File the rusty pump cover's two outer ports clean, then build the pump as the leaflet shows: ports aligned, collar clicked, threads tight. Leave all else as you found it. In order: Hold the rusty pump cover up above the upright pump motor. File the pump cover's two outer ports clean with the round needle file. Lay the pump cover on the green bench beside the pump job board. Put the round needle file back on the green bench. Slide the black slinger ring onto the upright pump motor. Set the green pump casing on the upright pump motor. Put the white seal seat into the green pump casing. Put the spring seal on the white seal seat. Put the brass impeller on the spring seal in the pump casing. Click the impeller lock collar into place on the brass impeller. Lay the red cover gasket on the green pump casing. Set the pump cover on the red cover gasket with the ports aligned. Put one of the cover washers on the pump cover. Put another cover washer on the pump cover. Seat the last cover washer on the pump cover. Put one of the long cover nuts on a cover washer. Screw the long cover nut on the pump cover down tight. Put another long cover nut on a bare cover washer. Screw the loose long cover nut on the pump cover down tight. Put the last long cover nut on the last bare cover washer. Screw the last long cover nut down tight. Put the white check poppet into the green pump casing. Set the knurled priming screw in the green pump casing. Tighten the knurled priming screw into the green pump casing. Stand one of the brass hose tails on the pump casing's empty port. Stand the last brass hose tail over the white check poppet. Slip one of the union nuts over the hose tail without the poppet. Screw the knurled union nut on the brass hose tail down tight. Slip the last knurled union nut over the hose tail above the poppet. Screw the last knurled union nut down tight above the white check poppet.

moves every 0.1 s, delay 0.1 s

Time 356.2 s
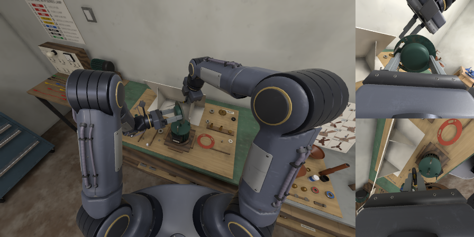C551 R518620378487596526533529410011e548538292 L502621358594501535532461414075e458548309 E500552

R492498496
R474497489
R473498488
R484499492
R494499497
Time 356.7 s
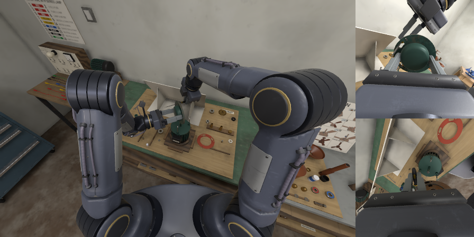C551 R511620375488596527533529410011e545537290 L502621358594501535532461414075e458548309 E500552

hold
hold
R522499508
R539500515
R523500509
R491499497
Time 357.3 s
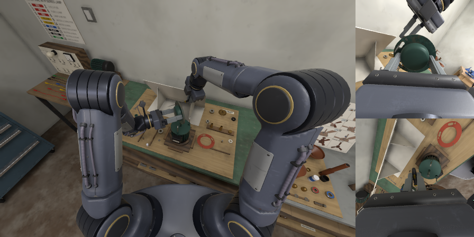C551 R520620378487596526533529410011e549538292 L502621358594501535532461414075e457548308 E500552

R474497489
R477497489
R505498500
R531499511
R521498508
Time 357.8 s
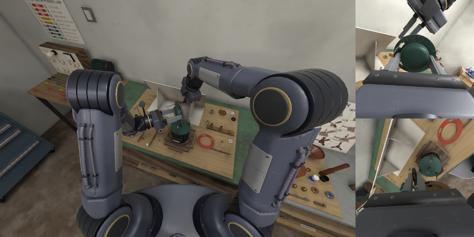C551 R519619378487596526533529410011e549538291 L503621358594501535532461414075e458548309 E500552

R492498497
R474497489
R477498489
R505498500
R531498511
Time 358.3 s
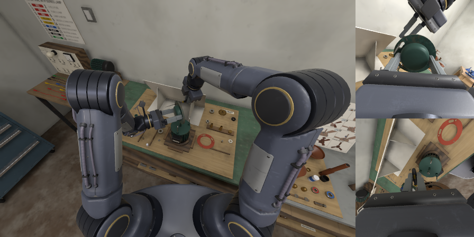C551 R513619375488596527533530410011e547537290 L502621358594501535532461414075e458548309 E500552

R521498507
R492498496
R474497489
R477498489
R506498501
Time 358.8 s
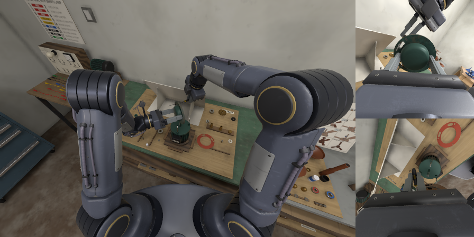C551 R514618376488596526533529410011e546537290 L502621358594501535533461414075e457548309 E500552

R531498511
R520498507
R492498496
R474498489
R476498489
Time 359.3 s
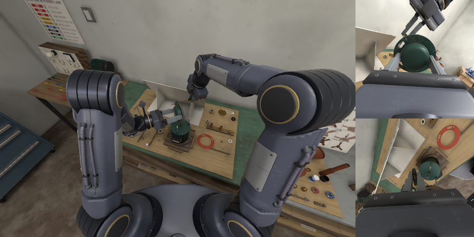C551 R515618376487595527533530410011e548537290 L502621358594501534532461414075e457548309 E500552

R505498500
R531499511
R520499508
R492500497
R474500489
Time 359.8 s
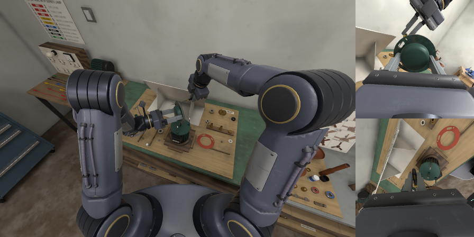C551 R519618378487596526533529410011e548537290 L502621358594501535532461414075e457548308 E500552

R476500489
R505500501
R531500512
R520500508
R491500497
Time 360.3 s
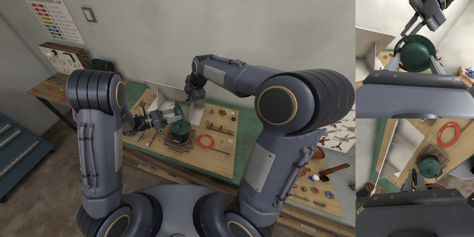C551 R520618378487596527533529410011e549537291 L502621358594501534532461414075e457548309 E500552

R474500489
R477500490
R505500501
R531500511
R520500508
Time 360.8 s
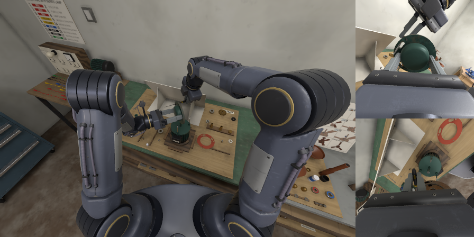C551 R519619378487596527533529410011e549537291 L503621358594501534532461414075e458548309 E500552

R491500497
R473499489
R476500489
R506500501
R532500512
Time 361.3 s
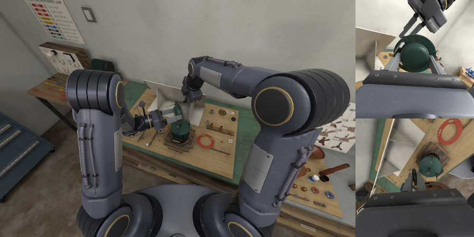C551 R512619375488596527533530410011e547537291 L502621358594501535532461414075e458548309 E500552

R520500508
R491500496
R473500489
R476500489
R505500501
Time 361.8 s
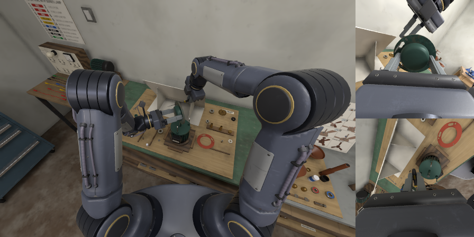C551 R513620376488596527533529410011e546537291 L502621358594501535532461414075e458548309 E500552

R531499511
R521499508
R491498496
R474497489
R477498489
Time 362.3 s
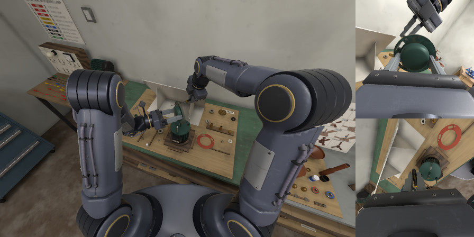C551 R516620377487596526533529410011e547537291 L502621358594501535533461414075e457548308 E500552

R505499500
R531498511
R520498507
R492498496
R473497489
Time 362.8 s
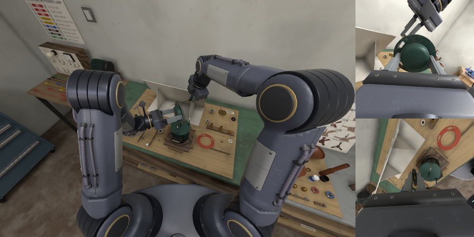C551 R519619378487596526533529410011e548537291 L502621357594501535532461414075e457548308 E500552

R473498488
R484499492
R494499496
hold
hold
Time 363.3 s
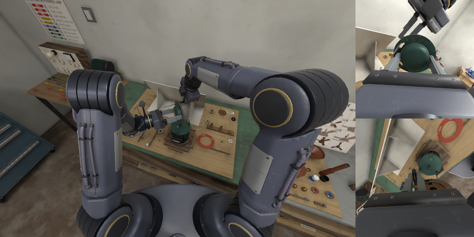C551 R511619374487596527533529410011e545537290 L502621358594501535532461414075e457548309 E500552

R523499507
R541499514
R525498510
R492497499
R473497490
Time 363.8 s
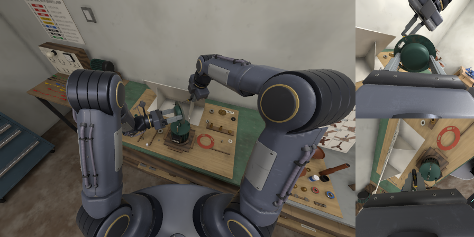C551 R518618378487596526533529410011e548537291 L502621358594501535532461414075e457548308 E500552

R477498489
R506498499
R532499509
R521498507
R490497498
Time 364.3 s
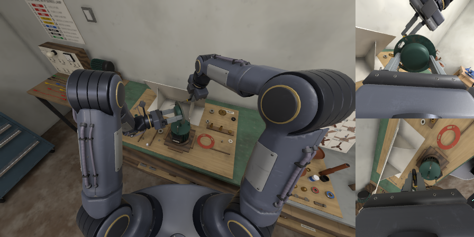C551 R521618378487595527532530410011e550537291 L502621357594501534532461414075e457548308 E500552

R472497490
R477498489
R506499499
R532500509
R520501508 L501499499497501499500
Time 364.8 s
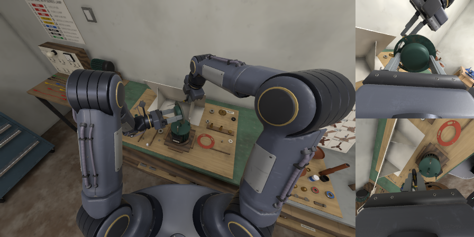C551 R520618378487596527533529410011e550537290 L503621357594501534532461414075e458548309 E500552

R490501499 L500498499494500497500
R472501492 L499498498492500496500
R476502490 L500498498492500496500
R506503500 L501499498492501497500e502501500
R531504510 L501499498491501497500
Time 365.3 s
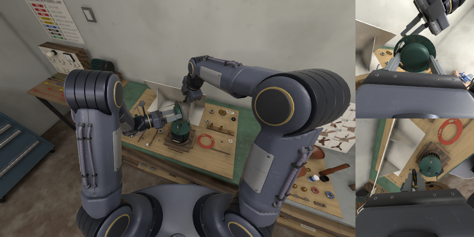C551 R515619376488595527533530410011e548537291 L502621358594501534530448420075e457548309 E500552

R521503509 L502499499491500496500
R490502499 L501498499492500496500
R472502491 L499498498492500497500
R476502489 L499498497492500497500
R505503499 L501499497492501496500
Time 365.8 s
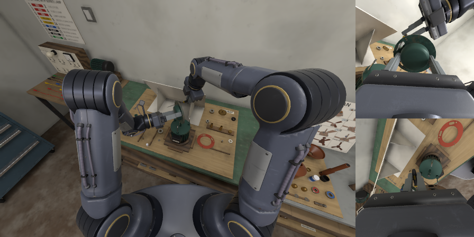C551 R513621376488596526533529410011e546538291 L502621358594501535527434430075e456548308 E500552

R532504509 L502499498492501496500
R520503508 L502499499492500497500
R490502499 L501498499492500497500
R473501491 L499498498491500496500
R476503489 L499498498491501496500
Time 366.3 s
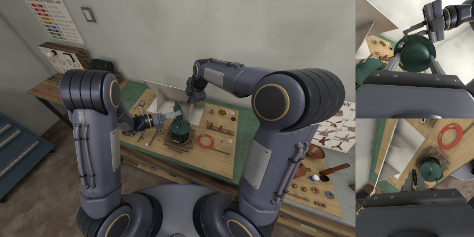C551 R514623377488596526533529410011e547538293 L502621358594501535522421443075e455548308 E500552

R506503498 L501499497492501496500
R531504508 L502499498492501497500
R520503507 L502499499492500497500
R491502498 L500498499492500497500
R473502490 L499498498492500496500
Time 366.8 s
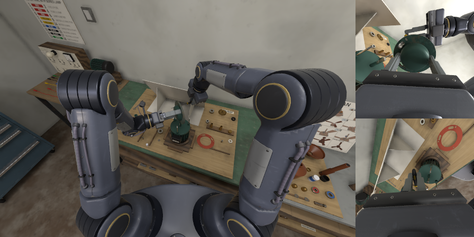C551 R518625378487596526533529410011e547539293 L502621358594501535518413454075e453548308 E500552

R477502488 L500497497492500496500e502501501
R507503498 L501498498492501496500
R532503508 L502498498492501496500
R521503506 L502499499492500497500
R490502497 L501498499492500497500
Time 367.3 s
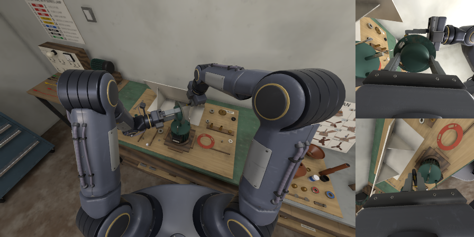C551 R520627378487596527532529410011e549539293 L502621357594501534513406468075e453548308 E500552

R473502489 L499498498492500496500
R478502487 L499498498492500496500
R507503497 L501499498491500496500
R532503507 L501499498491500496500
R520502505 L501499499492500497500
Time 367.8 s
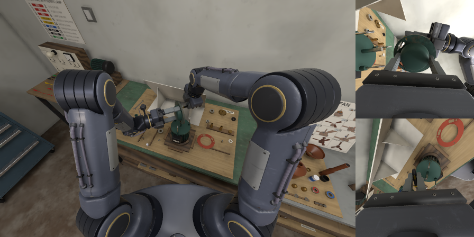C551 R521629377487595527532530410011e548538293 L502621358594501534506401485075e452548309 E500552

R492501497 L500498499492500497500
R474501489 L499498498492500496500
R478502487 L500498497492501496500
R507502496 L502499498491501496500
R533502506 L502499498491501497500
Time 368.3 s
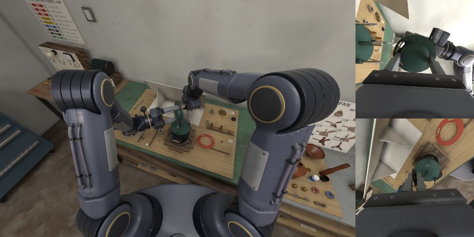C551 R516630374488596527533529410011e547538292 L503621358594501534501400499075e451548309 E500552

R521502505 L501499499492500497500
R492501496 L500498499492500496500
R474501488 L499498498492500496500
R478501487 L500498497492500496500e502501501
R507502496 L501498498492500497500
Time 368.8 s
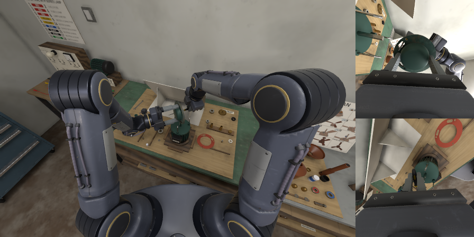C551 R515632372488596527533530410011e547538292 L502621358594501535495401515075e450548308 E500552

R532502506 L502498498492501497500
R521501504 L502498499492500496500
R492500496 L501498499492500496500
R474500488 L499499498492500496500
R474501485 L499498498493500497500
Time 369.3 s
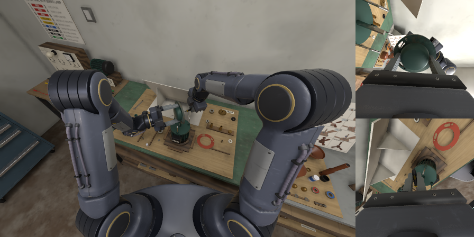C551 R517633372488596527533529410011e548538291 L502621358594501534490405530075e449548308 E500552

R484501489 L501498498495500498500
hold
R500499499
L501499498
R503499500 L500499498499501499500
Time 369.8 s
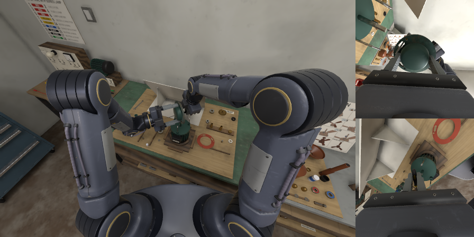C551 R513633369487596526533529410011e546537290 L502621358594501535489407534075e449547308 E500552

R522500505 L500499498496501498500
R539501510 L501498498494500497500
R523500505 L501498499492499496500
R491499495 L500498499492500496500
R474500487 L499499498492500497500
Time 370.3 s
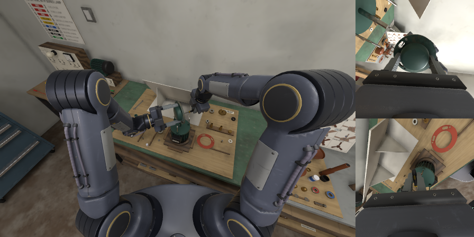C551 R519634370487596527533529410011e549537291 L502621358594501534484412545075e448548308 E500552

R478500485 L500499498492500497500
R507501495 L501498498491501496500
R533500506 L501498499491501496500
R522500504 L501499499492500496500
R492499495 L501498499492499496500e502500501
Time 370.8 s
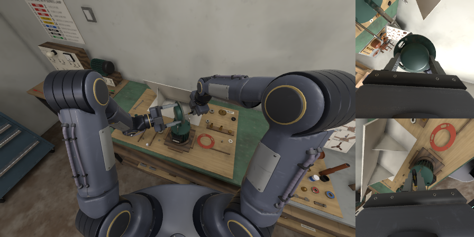C551 R524634369487595527532530410011e551537290 L502621358594501534480421558075e447548308 E500552

R474499487 L499498498492500497500
R478499485 L500498498492501497500
R508499495 L501499498492500496500
R533500506 L501499498491500496500
R522500504 L501499499491500496500
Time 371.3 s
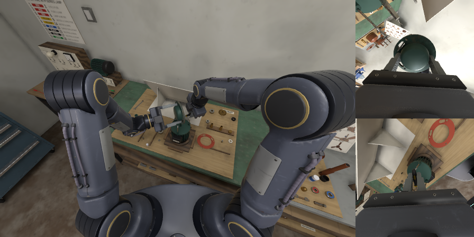C551 R525635367487595527532530410011e552536288 L502621357594501534475434571075e447548309 E500552

R491498495 L501498499492500497500
R474497487 L499498498492500497500
R478498486 L500498497492500496500
R508500496 L501498498492500496500
R533500506 L502499499492500496500
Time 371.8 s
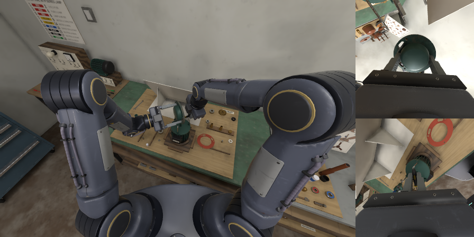C551 R520634364488596527533529410011e551535286 L503621358594501535471445579075e447548309 E500552

R521498503 L501499499492500497500
R492497495 L500499499492500497500
R474497487 L499498498492500497500
R478498486 L500498498492501496500
R508499496 L501498498492501496500
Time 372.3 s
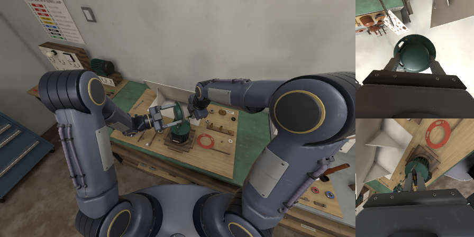C551 R518634361488595527533530410011e551535284 L502621358594501534469460586075e446548308 E500552

R534499506 L502498498492500496500
R522498504 L501498499491500497500e502500500
R491496495 L500498499492500497500
R474496488 L499499498492500496500
R478497486 L500499498492500496500
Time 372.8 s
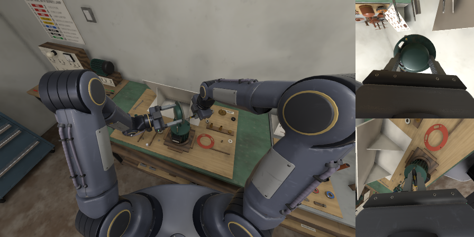C551 R521633361488596526533529410011e553534283 L502621358594501534467476591075e445548308 E500552

R507498496 L501499498492500496500
R533498506 L501498498492500497500
R521497504 L501499499492500497500
R492496496 L501498499492500497500
R474496488 L499498498492500496500
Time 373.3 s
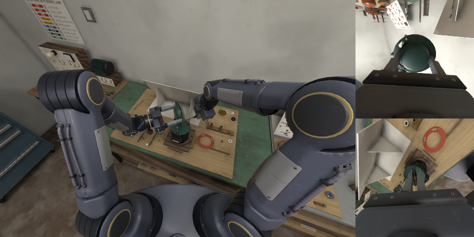C551 R523632359488596526533529410011e555534282 L502621358594501534466493594075e444548308 E500552

R477496486 L499498498492500496500
R507497496 L501499498492500496500
R533497507 L502499499492500497500
R520497505 L501499499491500497500
R492495497 L500498499491500496500
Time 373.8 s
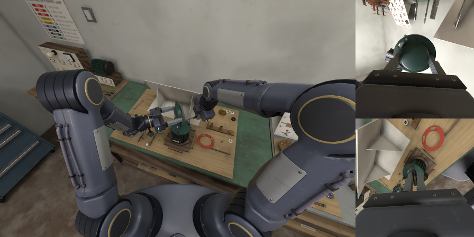C551 R527630359487596526533529410011e557534280 L502622358594501534466509593075e443548308 E500552

R474495489 L499498498492500496500
R478496487 L500498498493501497500
R507497497 L501498498492501497500
R532497507 L501498498492500496500
R521496506 L501499499492500496500
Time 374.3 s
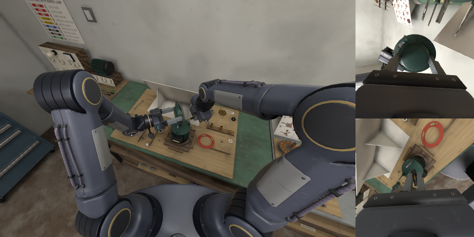C551 R527629357487596527533529410011e558533278 L502621357594501534467526591075e443548309 E500552

R491495497 L500498499492500497500e503501500
R473495489 L499498499492500497500
R477496488 L500498498493500497500
R507498498 L501498498496500497500
R532499509
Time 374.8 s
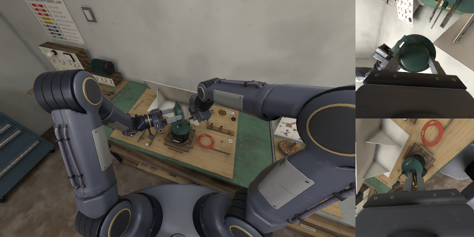C551 R523627355488596527533530410011e558533277 L502621358594501534468539586075e444548309 E500552

R519499507 L501499499500500500500
R490498498
R473497491
R477498489 L500498498
R506499499
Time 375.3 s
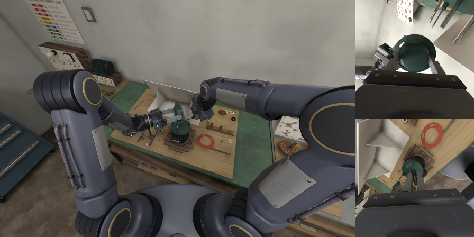C551 R521627355488596527533529410011e557532276 L502621358594501534468539586075e443548308 E500552

R532499509
R520498507
R490497498
R474497490
R474498488
